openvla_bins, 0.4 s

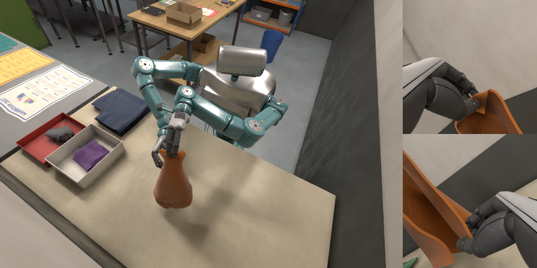R -136 130 802, 58 76 -27, -79 45 -42, 10, tips 15 34 124, 21 59 125, 4 59 125. L -95 59 597, -16 99 2, -13 -4 99, 1, tips 14 -43 122, 22 -59 126, 4 -59 126. Base. Camera 1684, 7 -61 -79

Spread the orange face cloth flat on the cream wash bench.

128 128 128 128 128 128 9 128 129 128 128 127 128 128 125 128 128 128 128 128 128 128 0 128 128 128 128 128 128 128 128 128 128 128 128
